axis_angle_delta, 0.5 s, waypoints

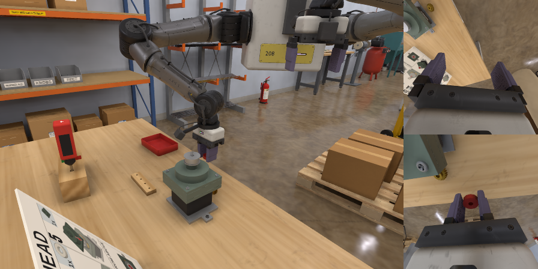R 385 -305 88, 0 0 -100, -75 -66 0, 28. L 490 -69 393, 0 0 -100, 0 100 0, 94. Base. Camera 1073 -327 467, -91 0 -41, -1 100 2

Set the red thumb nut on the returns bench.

right position: -1.5 0.5 -7.0; rotation: -0.01 0.01 -1.00 20.7; gripper: 0.0
left position: 0.0 0.0 0.0
base: 0.0 0.0 0.0
